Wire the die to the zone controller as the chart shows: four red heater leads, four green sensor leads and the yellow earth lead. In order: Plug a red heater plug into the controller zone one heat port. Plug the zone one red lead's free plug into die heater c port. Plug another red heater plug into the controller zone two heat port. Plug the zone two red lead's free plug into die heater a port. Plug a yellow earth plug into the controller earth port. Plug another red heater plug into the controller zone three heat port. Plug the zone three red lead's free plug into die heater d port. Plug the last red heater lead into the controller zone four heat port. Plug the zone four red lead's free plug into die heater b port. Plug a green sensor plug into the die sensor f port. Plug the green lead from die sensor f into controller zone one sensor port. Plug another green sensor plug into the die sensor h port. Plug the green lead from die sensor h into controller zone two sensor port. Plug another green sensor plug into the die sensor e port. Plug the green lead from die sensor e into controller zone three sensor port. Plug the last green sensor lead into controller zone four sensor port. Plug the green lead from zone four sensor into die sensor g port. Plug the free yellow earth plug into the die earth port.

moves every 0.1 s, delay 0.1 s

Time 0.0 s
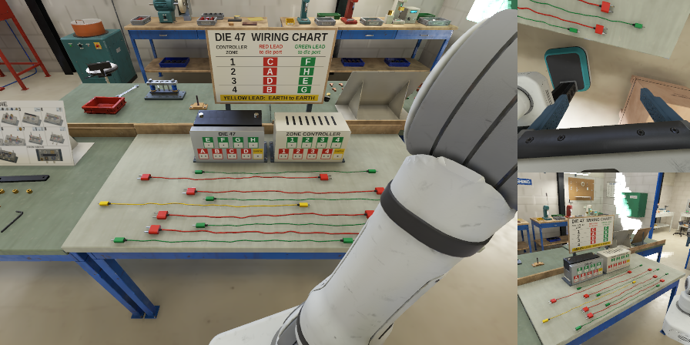C542 R615588336500600500595500531110e540518283

hold
B504500500
B513500500
B525500500
B536500500
B542500500
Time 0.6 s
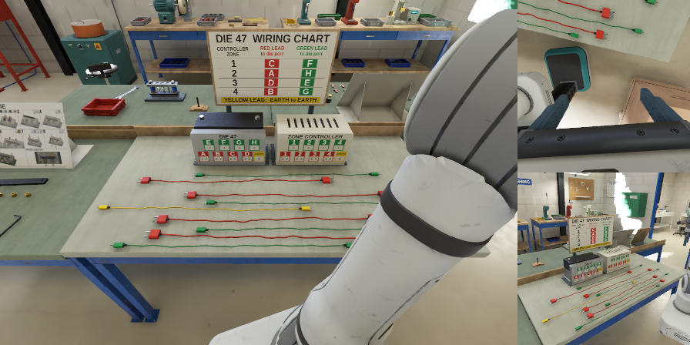C542 R615588336500600500595500531110e540518282

B544500500
B541500500
B533500500
B521500500
hold
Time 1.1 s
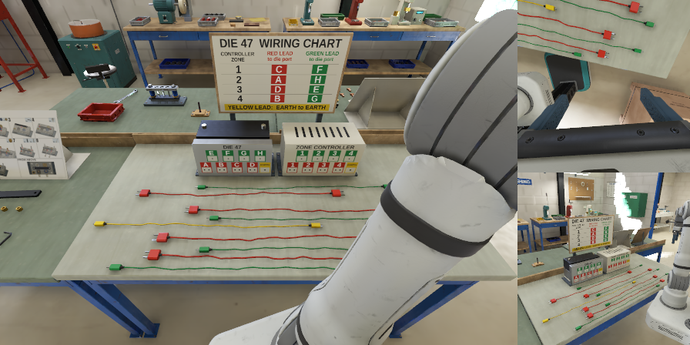C542 R616588336500600500595500531110e540518281

hold
hold
hold
hold
hold
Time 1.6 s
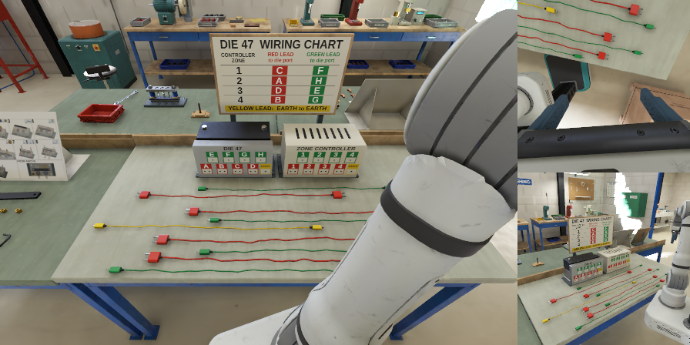C542 R615588336500600500595500531110e540518283

hold
hold
hold
R500502500
R500507500e500507500
R500514500e500515500
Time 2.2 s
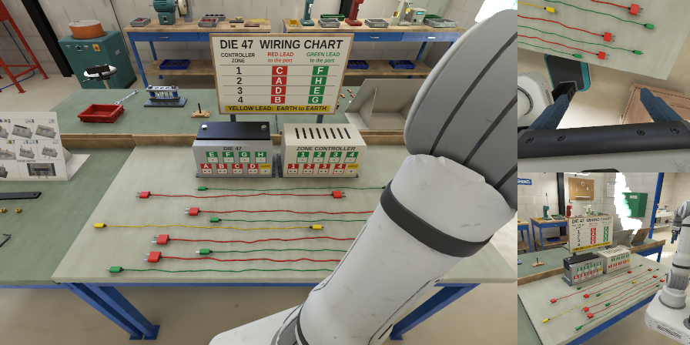C542 R615589336500600500595500531110e540518283

R500519500e500521500
R500523500e500522500
R500527500e500522500
R500527500e500522500
R500524500e500522500
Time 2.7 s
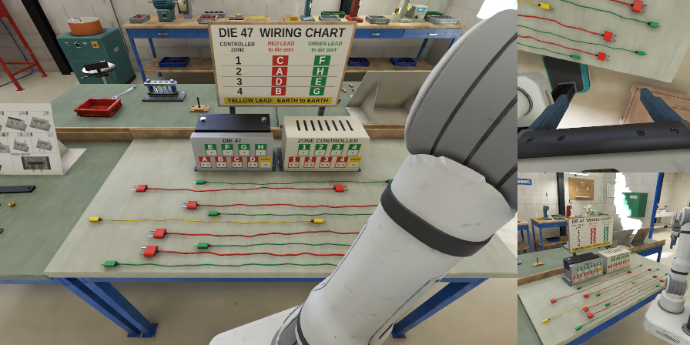C542 R615590336500600500595500531110e540517283

R500522500e500522500
R500521500e500522500
R500521500e500522500
R500522500e500522500
R500521500e500522500
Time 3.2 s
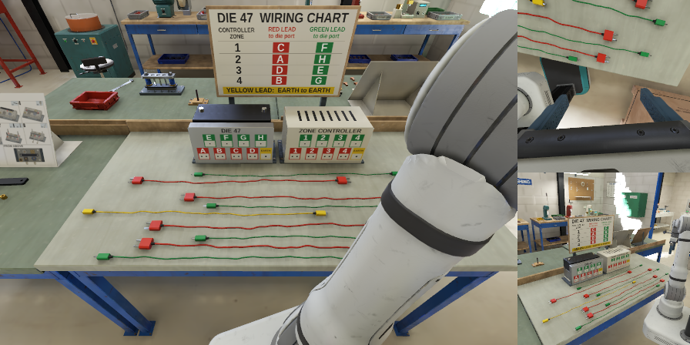C542 R615590336500600500595500531110e540517283

R500520500e500522500
R500522500e500522500
R500522500e500522500
R500522500e500522500
R500521500e500522500
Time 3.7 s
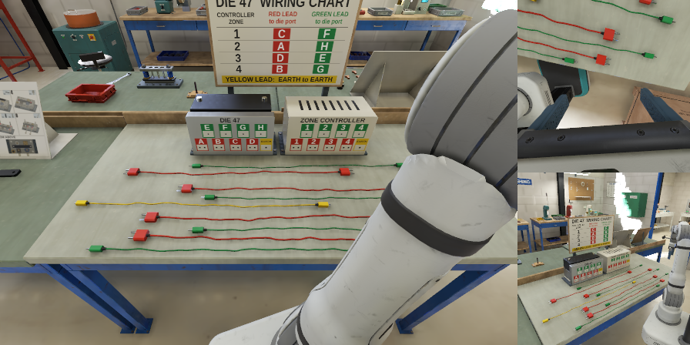C542 R615590336500600500595500531110e540517283

R500521500e500522500
R500520500e500522500
R500517500e499522500
R500511500e499517499
hold
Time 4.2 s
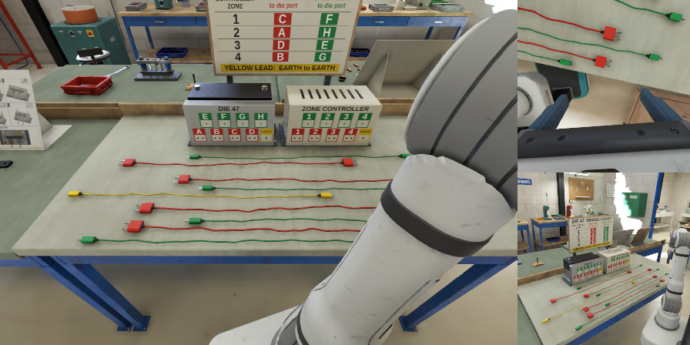C542 R615589336500600500595500531110e540517283

hold
hold
hold
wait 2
R498502503500502500500
R496503507501505500495
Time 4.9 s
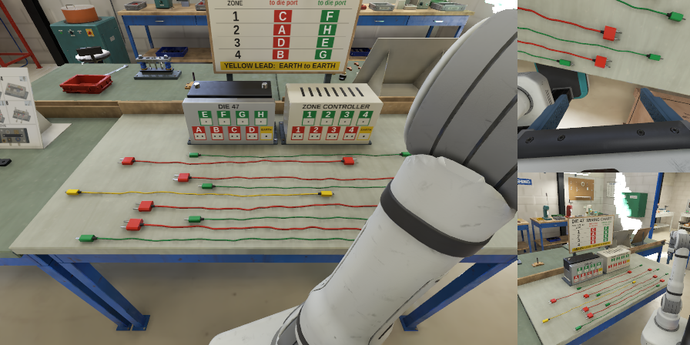C542 R616588336500600500595500531110e540518283

R493505514502509501500
R491507520503513501491
R488510525504516501500
R487511528504518500486
R486511529504519500500
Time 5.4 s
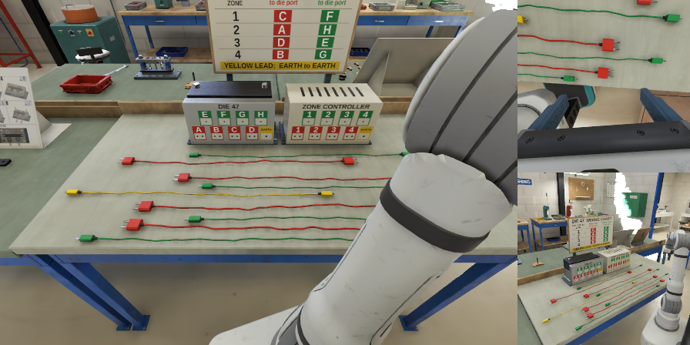C542 R612591343500600504599500513109e540518284

R486511529504519500492
R486511529505519500500
R487511528505519499495
R487511528505519499500
R487510529505519499496
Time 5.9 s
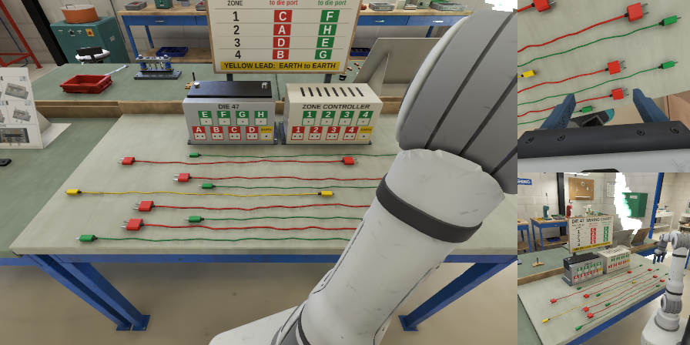C542 R605597358503599511598500480087e539519287

R487511529505519499500
R487511529504519498495
R488511528504518498500
R488510528504518498496
R488511528504519498500
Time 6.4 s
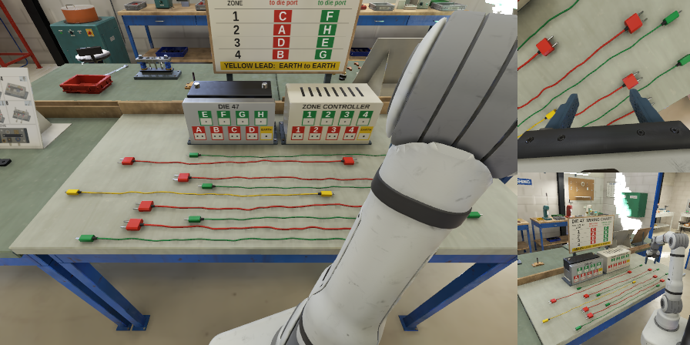C542 R598602373510598516586500449078e539519291

R487511528504519497495
R487510528503519497500
R488510527503519497496
R488511528503519496500
R488511527503519496495
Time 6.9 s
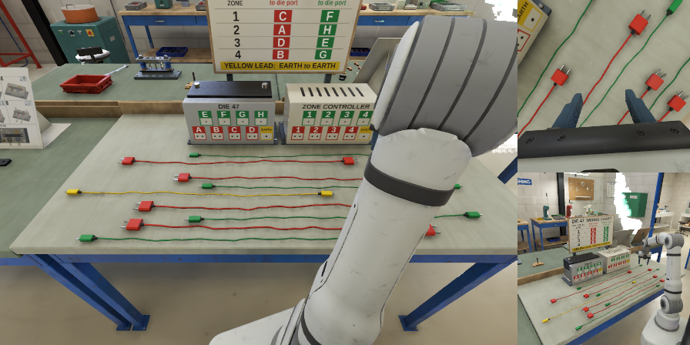C542 R592608387520597516564500423065e539521299

R488510527503519496500
R488511527503519496495
R487511526502519496500
R488511526502519496496
R488510526501519496500
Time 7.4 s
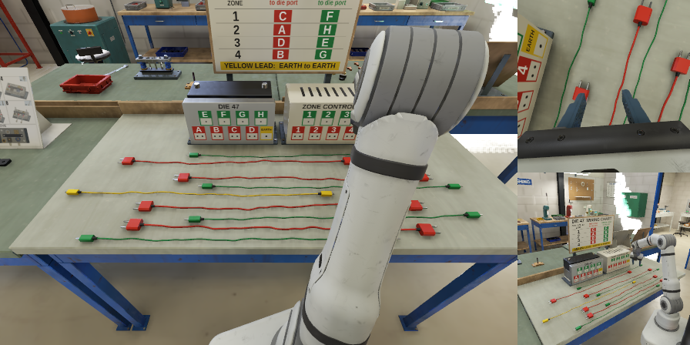C542 R586613399531594513538500408055e538525311

R488511526501519496496
R488512525501518496500
R489514522501516496500
R492516516500512497500
R495517511500508498500
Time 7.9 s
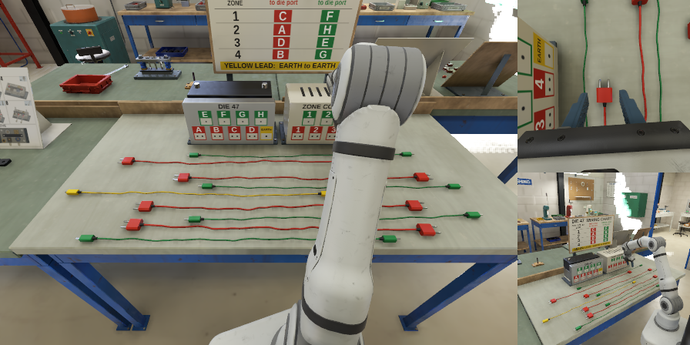C542 R580619413541591501504500400047e537533327

R497515505501504499500
R499511502
R500506500500500500500
hold
hold
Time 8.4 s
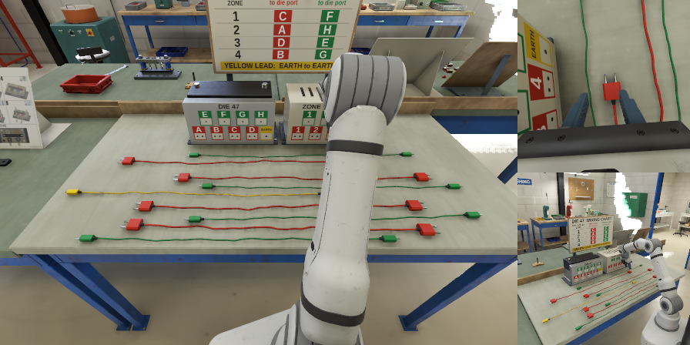C542 R578626416542591498496500400047e537537333

hold
hold
R500503497500499500500
R500508493500498500500
R501514490500497500500
R501517491500497500500
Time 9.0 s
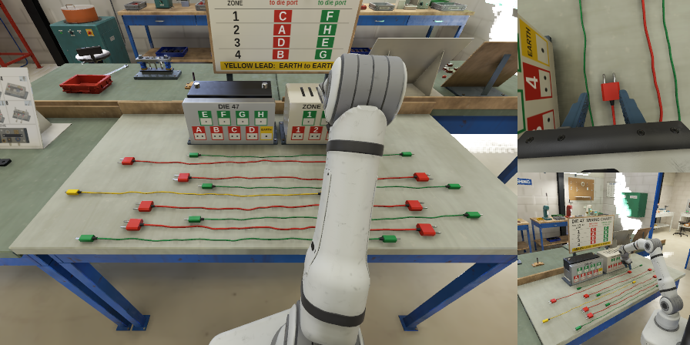C542 R578628415542591499498500400047e537537332

R502518493
R503516497
R503512499
R502508500
R501504500
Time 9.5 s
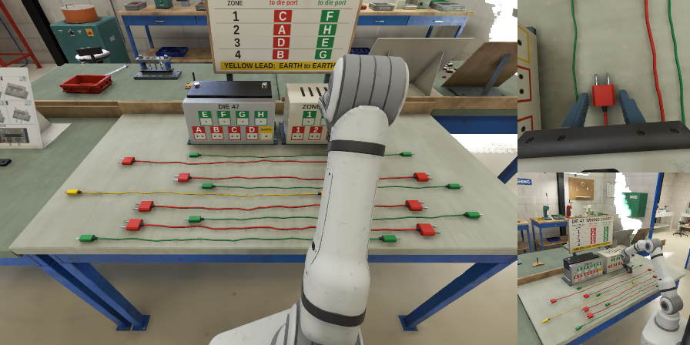C542 R579636412542591500500500400047e537537333

hold
hold
R500499500501500500460
R500499500501500500460
R500499499500500500460
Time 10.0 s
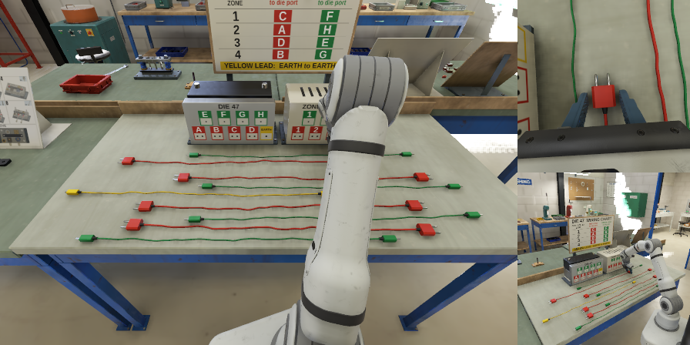C542 R579637412542591500500500400047e538538333

R500500500500500500460
R500500500500500500465
hold
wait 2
R500494500
R499488500
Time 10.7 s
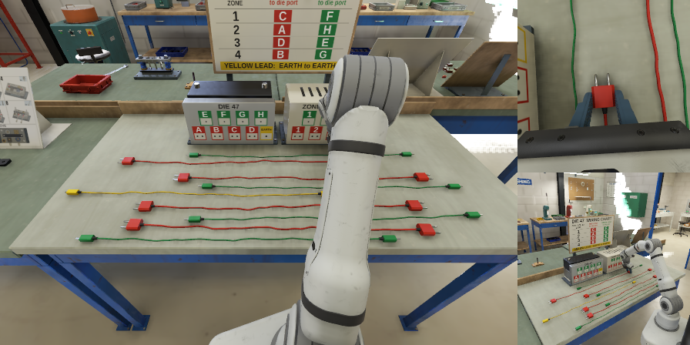C542 R579637412542591500500500400033e538537333

R498478500500498500500
R497473500500496500500
R494473501500493500500
R490479501500489500500
R485488502500484500500
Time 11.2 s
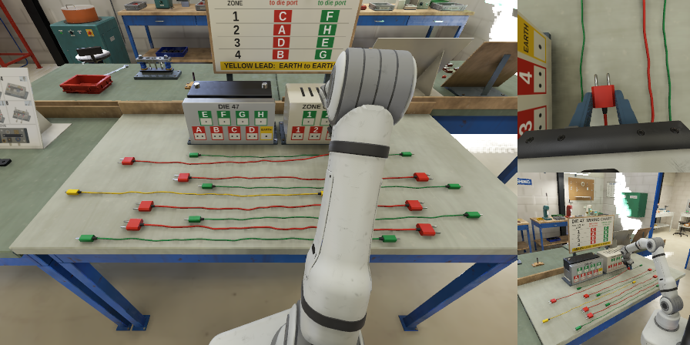C542 R578625413542591503507500400033e536534328

R483493502500481500500
R482496503500480500500
R481497503500480500500
R481497503500480501500
R481496503500479501500
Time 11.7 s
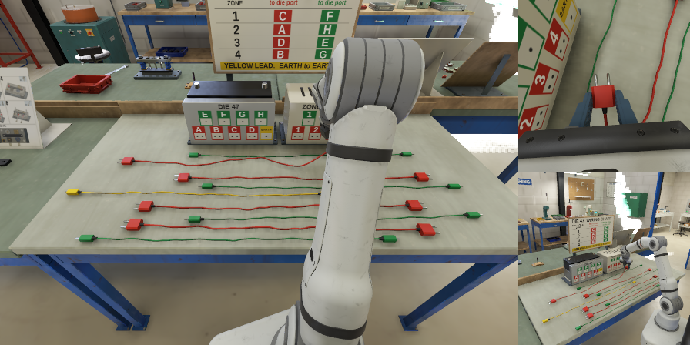C542 R570623414540590516537500407033e533529321

R481496503500479500500
R481496502500480500500
R480496502500480500500
R481497502500480500500
R480497502500480500500
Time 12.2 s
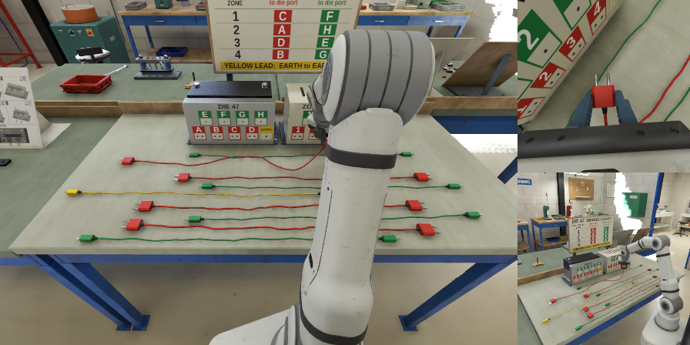C542 R559621415530591530570500428033e531526316

R481497502500480501500
R480496502500479501500
R480496502500479500500
R480496501500480500500
R480497501500480500500
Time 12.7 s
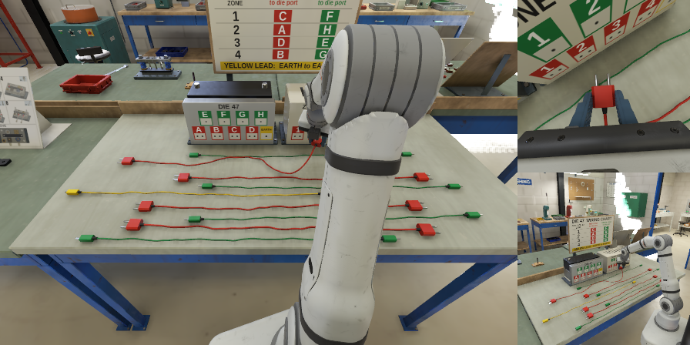C542 R550619416519591538589500455033e529524311

R480496502500479500500
R480497502500480500500
R481499502500482501500
R484502504500484501500
R489509507500488500500
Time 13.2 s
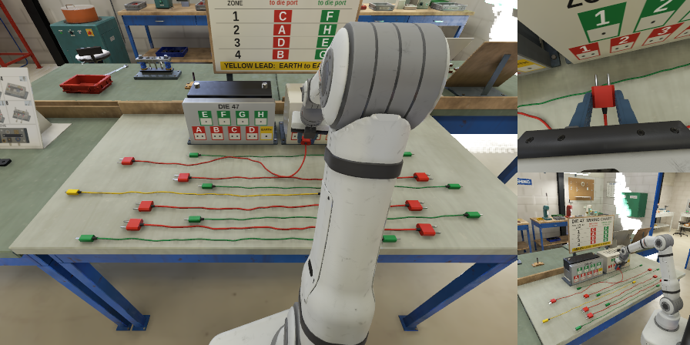C542 R540618417505591542599500487033e529523309

R493515510500492500500
R496518512
R499518512
R500515509
R500510506
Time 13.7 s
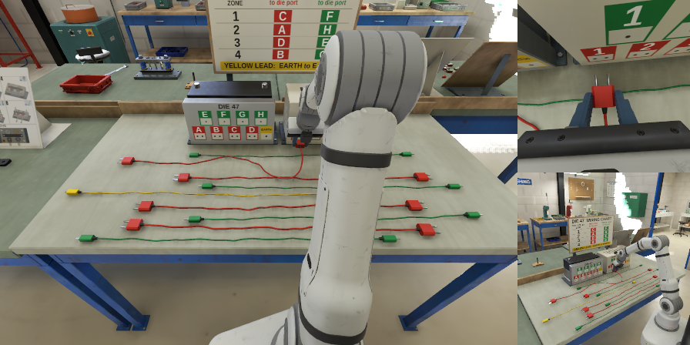C542 R536626422500591542600500500033e529526316

R500504502
hold
hold
hold
hold
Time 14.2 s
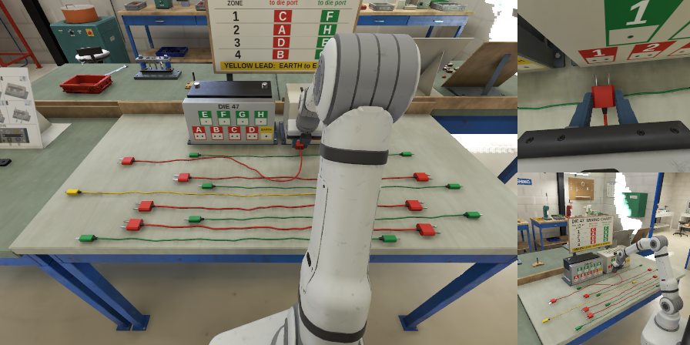C542 R536627423500591542600500500033e529528318

hold
hold
R500500502
R500500503
R500500505500499500500
R500499505
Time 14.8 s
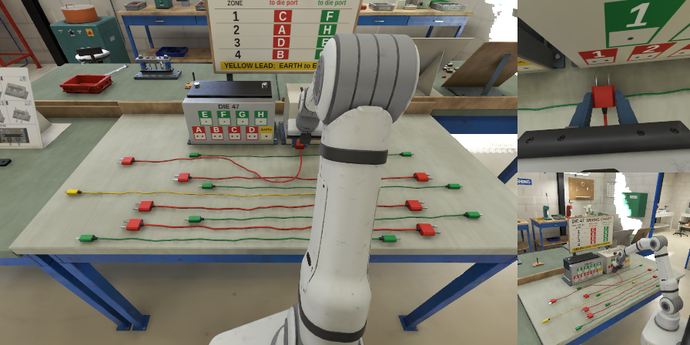C542 R536627424500591542600500500033e529528319

R500499506501499500500
R500500505
R500500505
R500499506
R500499506
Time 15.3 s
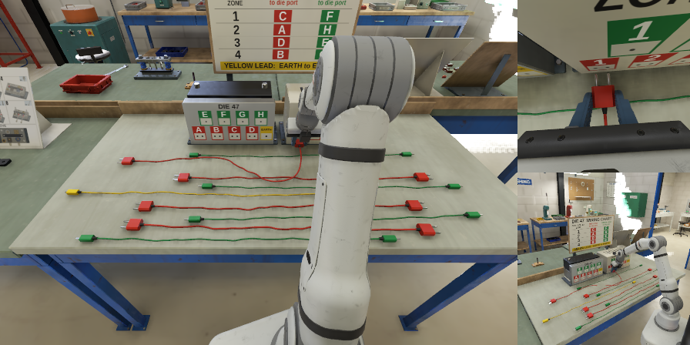C542 R536627427499590543600500501033e529529321

R500499506
R500500507
R500500508
R500500509
R500499509
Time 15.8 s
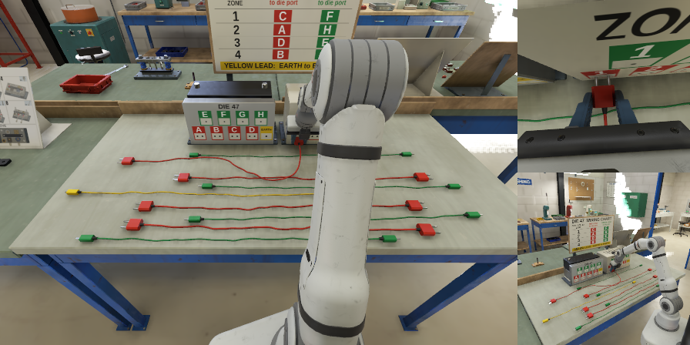C542 R536627430499590543600500501033e530530323

R500499511501500499500
R500499511
R500500511
R500500512
R500500510
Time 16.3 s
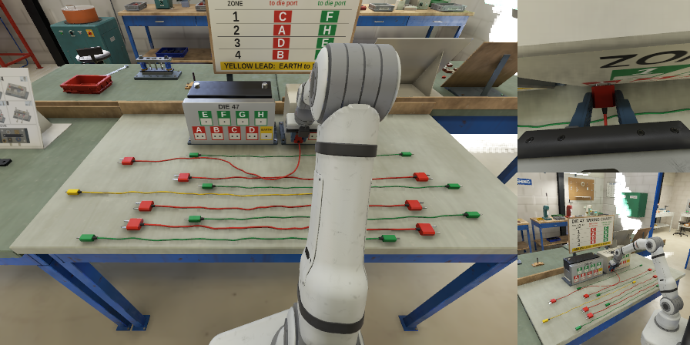C542 R536627434500591542600500501033e529532327

R500500508
R500500505
R500500501
R500499500
R500499498
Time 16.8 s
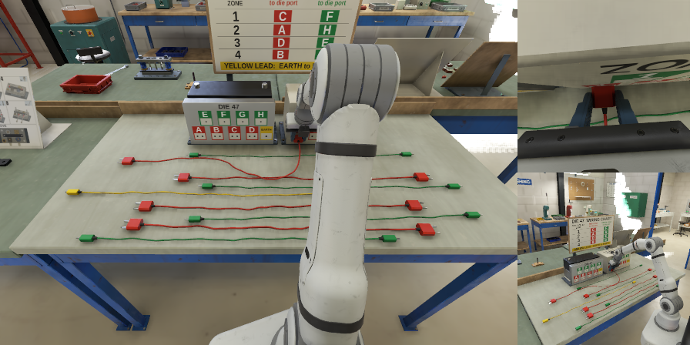C542 R536627434500591542600500501033e529532326

hold
hold
R500499498500500500510
hold
hold
hold
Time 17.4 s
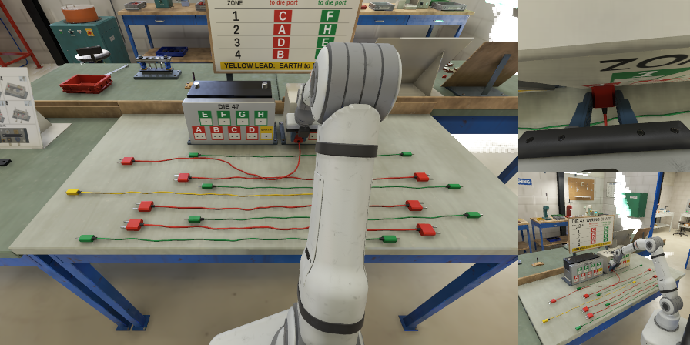C542 R536627433500590543600500501035e529532325

hold
R500497499
R500493496
R500487492
R500482488
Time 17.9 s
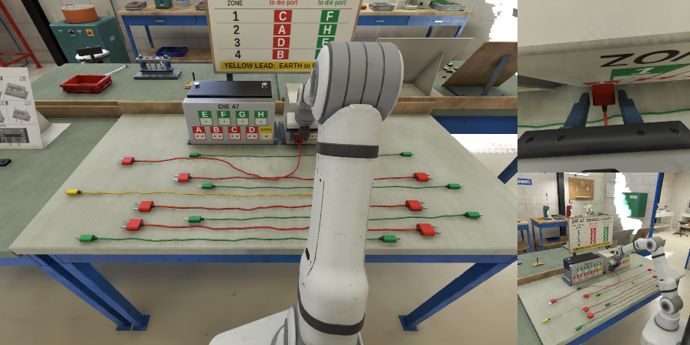C542 R536626432500590543600500501043e529531324

R498477482500499500500
R493476478500498500500
R482480479500495500500
R470486483500491500500
R457494489499487500500
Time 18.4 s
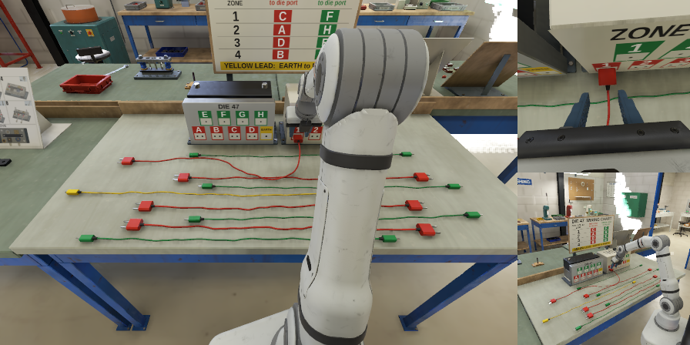C542 R533616424499590544600500504043e528525314

R449498493499485500500
R443502496499484500500
R442502496500484501500
R441502496500483501500
R442502497500483501500
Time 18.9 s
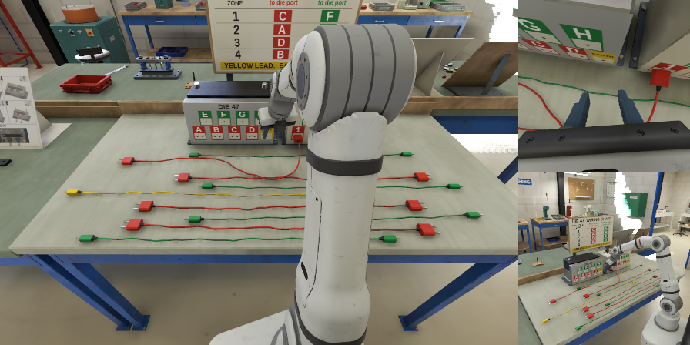C542 R508615420488590541596499529043e522524311

R441502497500483500500
R442502497500483500500
R442501496500483501500
R442502496500483501500
R442502496500483501500
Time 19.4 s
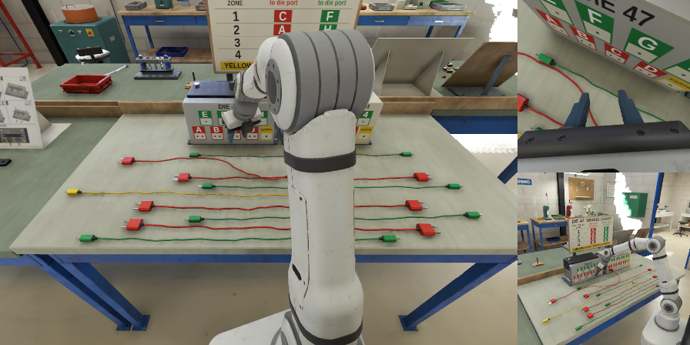C542 R478616418477590536583499556043e514526314

R442502496500483500500
R443502496500484500500
R443502496500484500500
R443502495500483501500
R442501496500483501500
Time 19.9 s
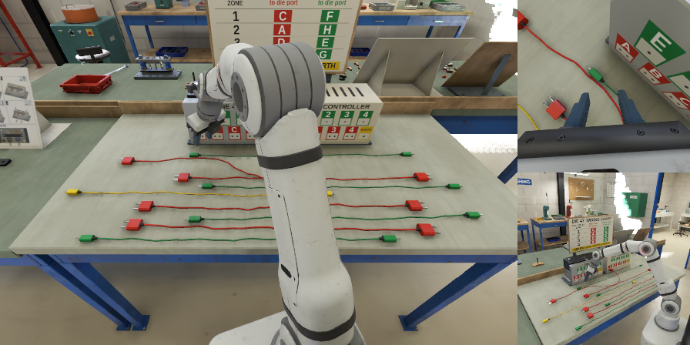C542 R449617416468591527564499577043e504531320

R442501495500483501500
R443502495500483500500
R444502495500483500500
R443502496500484500500
R443502496500484501500
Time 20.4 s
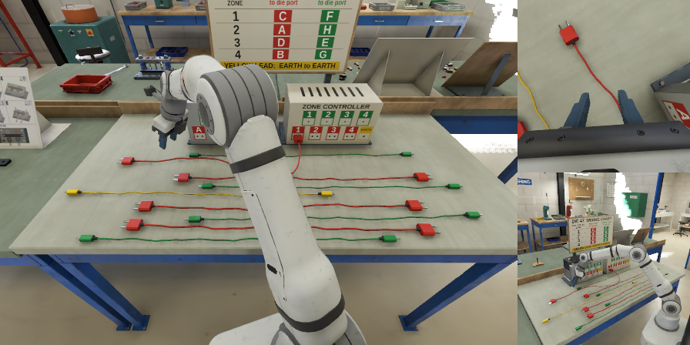C542 R420618414461591516538499593043e490541328

R444503495500484501503
R447504495500484501500
R451506496500485500500
R462510497500489500500
R475514498500493501500
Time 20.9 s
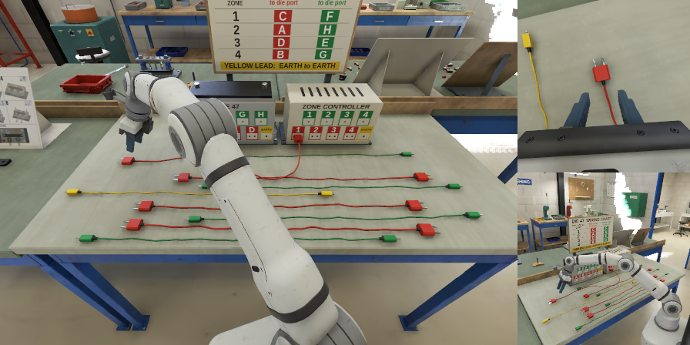C542 R392620411459591505511500599043e474558336

R488513499500496501500
R495510500
R499506500
hold
hold
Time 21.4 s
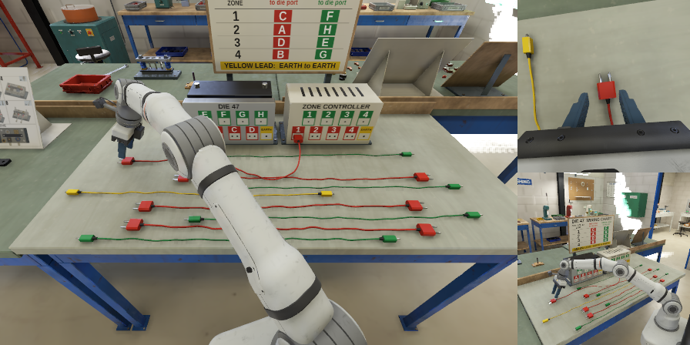C542 R385625411458591501504500600046e469566339

hold
R500504501500499500500
R499509502500498500500
R497515503500497500500
R497519503500496500500
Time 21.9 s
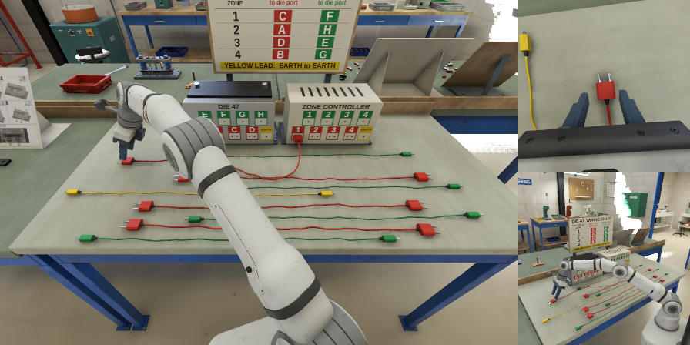C542 R385628411458591501502500600046e469567339

R497519502
R497516501
R497511500
R498508500
R499504500
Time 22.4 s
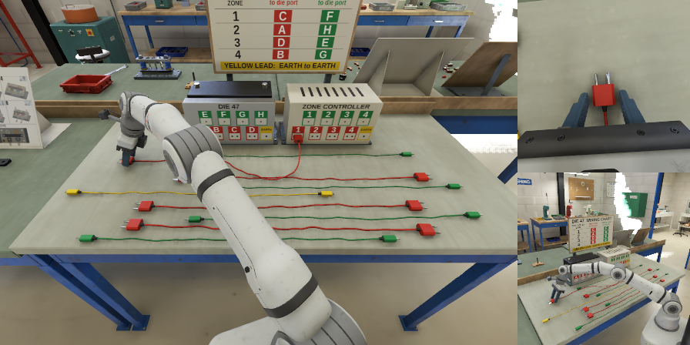C542 R383636412458591499499500600046e467572341

hold
hold
R500499500500500500460
R500500500500500500460
R500500500500500500460
R500500500500500500460
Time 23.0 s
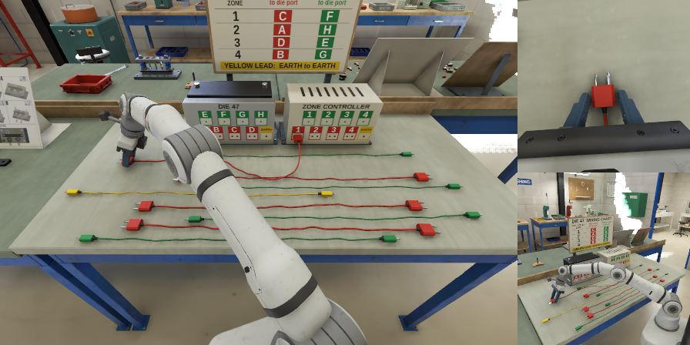C542 R383637412458591500499500600039e467573342

R500499500500500500466
hold
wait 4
R500494500
R501487500
R503478500500501500500
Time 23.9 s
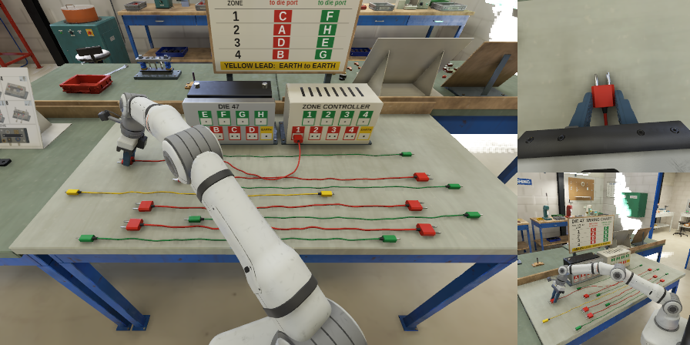C542 R383636412458591499499500600033e467573342

R507472500500503500500
R515473501500508500500
R525478502500512500500
R534487503500516500500
R539493503500519500500
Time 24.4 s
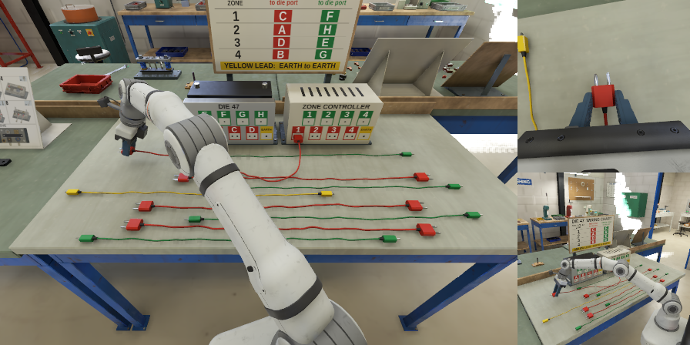C542 R389625413458591504509500600033e472563339

R541496503500520500500
R542496504500521500500
R542496504500521499500
R542496503500521499500
R542496503500520499500
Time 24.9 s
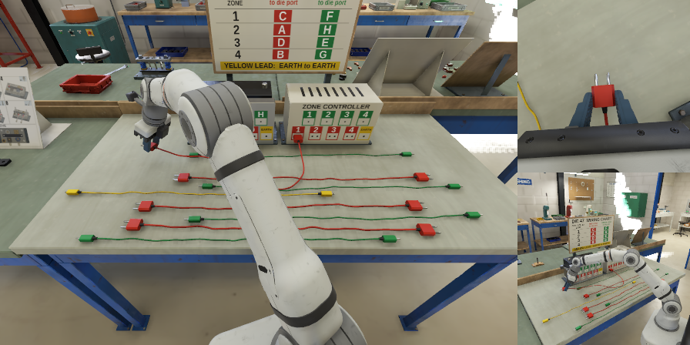C542 R409622415461590518543500591033e484546330

R542497503500520500500
R543497504500520500500
R543496503500521500500
R543496503499521499500
R542497503499521499500
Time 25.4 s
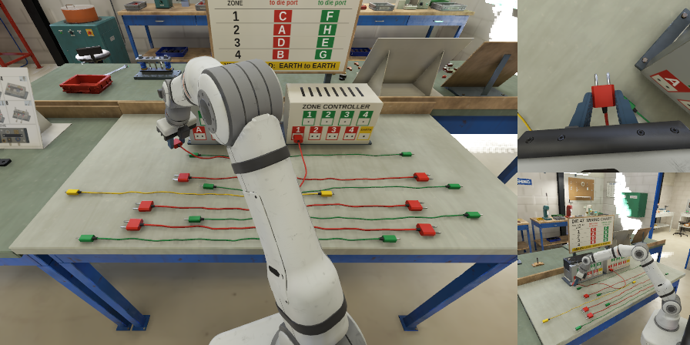C542 R431620416470590531572500570033e494536323

R543497503500520499500
R543496502500520500500
R543496502500521500500
R543497503500521499500
R543497503500521499500
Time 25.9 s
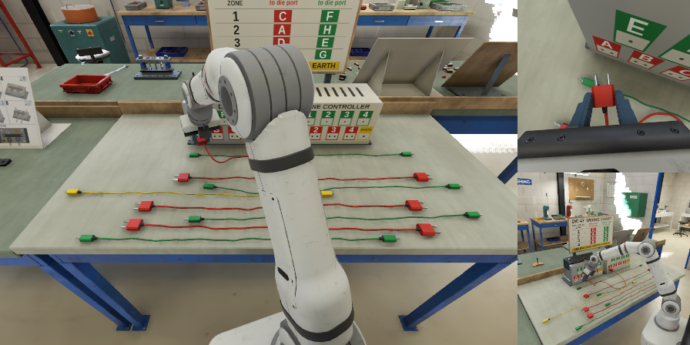C542 R450619418481590538590501543033e502531318

R543496502500520499500
R540499503500519500500
R535502504500516500500
R525509508500512500500
R516514510500508499500
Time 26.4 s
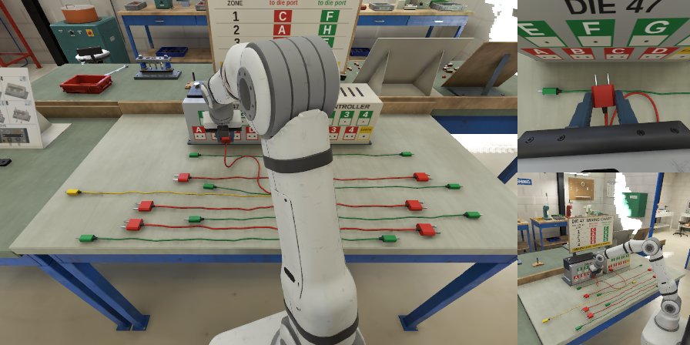C542 R471618419495591542600501510033e507528316

R507519512
R502519512
R500514510
R500509506
R500504502
